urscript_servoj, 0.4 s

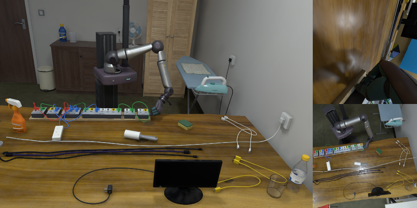R joints -65 72 -22 90 -25 55 65, 385 171 785, -39 -72 -57, 92 -29 -26, 0, tips 25 39 124, 18 43 122, 6 44 65, -10 41 58, -22 40 53. Torso joints 735. Base. Camera 1751 -646 1647, -76 48 -43, 51 86 7
servoj([-1.1381, 1.2647, -0.3798, 1.5628, -0.4336, 0.9573, 1.1403])
rq_move(255)
set_thumb([0.025, 0.039, 0.124])
set_index([0.018, 0.043, 0.122])
set_middle([0.006, 0.044, 0.065])
set_ring([-0.010, 0.041, 0.058])
set_little([-0.022, 0.040, 0.053])
set_torso([0.735])
set_base([0.000, 0.000, 0.0000])

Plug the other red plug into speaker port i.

servoj([-1.1388, 1.2707, -0.3844, 1.5864, -0.4380, 0.9521, 1.1436])
rq_move(254)
set_thumb([0.021, 0.073, 0.107])
set_index([0.023, 0.019, 0.106])
set_middle([0.006, 0.045, 0.063])
set_ring([-0.011, 0.042, 0.056])
set_little([-0.021, 0.041, 0.051])
set_base([0.000, 0.000, -0.0002])
